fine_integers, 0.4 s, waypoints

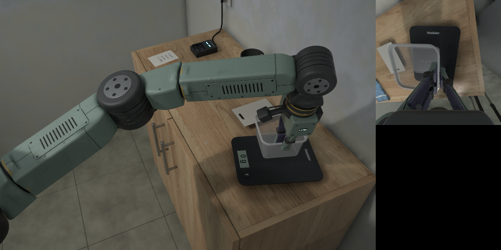R 681 -494 120, 16 9 -98, -88 -44 -19, 3. Camera 120 -513 714, 64 31 -70, 39 -92 -6
68090,-49443,12027,-25292,15579,-1362,348

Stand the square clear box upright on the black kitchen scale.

67336,-51209,10517,-25082,16048,-1501,29
